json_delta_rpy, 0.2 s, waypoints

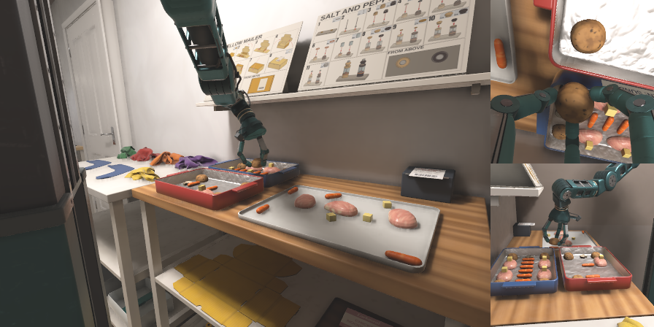R 439 393 98, 21 2 -98, -6 100 1, 44, tips 0 -29 152, 28 16 152, -26 15 152. Base. Camera -15 -389 270, 45 87 -19, 88 -46 -5

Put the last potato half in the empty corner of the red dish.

{"arm": {"position": {"x": -37.5, "y": 35.6, "z": -0.7}, "rotation": {"roll": 5.3, "pitch": 1.7, "yaw": -15.9}, "grip": 0.20, "thumb": {"thumb_x": 0.0, "thumb_y": 6.7, "thumb_z": -1.8}, "index": {"index_x": -7.9, "index_y": -3.9, "index_z": -2.6}, "middle": {"middle_x": 9.0, "middle_y": -3.0, "middle_z": -3.0}}, "base": {"forward": -0.1, "left": 0.0, "turn_left": 0.0}}
